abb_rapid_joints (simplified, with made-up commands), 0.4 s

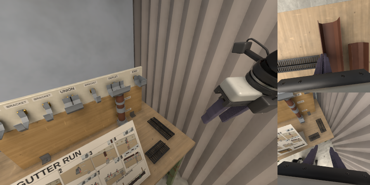R joints 105 70 -73 131 97 -101 62, 386 -278 396, 34 0 -94, -1 -100 0, 52. L joints 90 87 -134 52 -59 57 -104, 250 742 63, 0 0 -100, 86 50 0, 1. Torso joints 388. Base. Camera 159 -9 658, 83 -9 -54, -11 -99 0
T_ROB_R: MoveAbsJ [105.1,70.1,-72.8,131.1,96.8,-100.6,61.7], v10, fine, tool0;
T_ROB_R: g_MoveTo 51.5;
T_ROB_L: MoveAbsJ [90.2,87.2,-134.4,52.1,-59.3,56.8,-104.1], v10, fine, tool0;
T_ROB_L: g_MoveTo 1.3;
Set_torso [388.3];
Set_base [0.0,0.0,0.0];

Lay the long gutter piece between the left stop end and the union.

T_ROB_R: MoveAbsJ [103.9,70.3,-72.1,131.5,96.3,-100.5,61.7], v20, fine, tool0;
T_ROB_L: MoveAbsJ [92.5,103.0,-110.5,83.4,-88.4,72.0,-79.5], v400, fine, tool0;
T_ROB_L: g_MoveTo 0.0;
Set_torso [391.1];
Set_base [-0.1,-0.1,0.0];
